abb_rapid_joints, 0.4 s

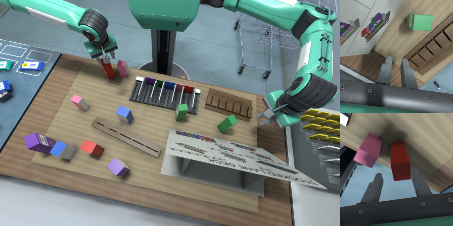R joints 110 56 -105 133 -72 94 40, 373 -248 141, -20 -14 -97, 58 -82 0, 53. L joints 101 53 -92 82 95 -98 137, 655 395 197, 0 0 -100, -95 -30 0, 18. Torso joints 594. Base. Camera 876 19 728, -39 5 -92, -3 100 7
T_ROB_R: MoveAbsJ [110.1,55.9,-104.9,133.2,-71.8,94.3,39.9], vmax, fine, tool0;
T_ROB_R: g_MoveTo 52.7;
T_ROB_L: MoveAbsJ [101.2,53.0,-91.6,82.2,95.5,-98.1,136.8], vmax, fine, tool0;
T_ROB_L: g_MoveTo 17.7;
Set_torso [593.6];
Set_base [0.0,0.0,0.0];

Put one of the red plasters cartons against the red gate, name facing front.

T_ROB_R: MoveAbsJ [110.4,58.1,-105.5,133.2,-71.6,95.6,40.4], vmax, fine, tool0;
